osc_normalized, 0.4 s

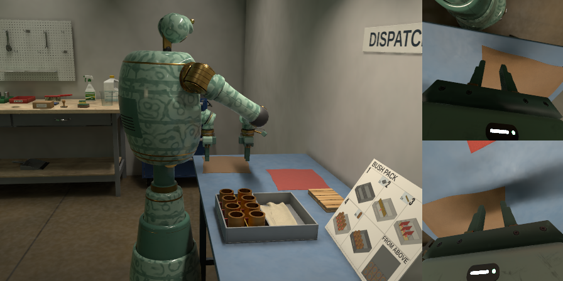R 451 -78 74, 0 0 -100, -57 -82 0, 34. L 278 37 74, 0 0 -100, 57 82 0, 32. Base. Camera -834 -1458 634, 59 77 -24, 80 -60 1

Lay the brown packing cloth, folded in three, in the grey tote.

[-0.034, -0.035, -0.240, 0.000, 0.003, -0.022, 0.38, -0.013, -0.026, -0.240, -0.003, 0.008, -0.018, 0.41, 0.000, 0.000, 0.000]
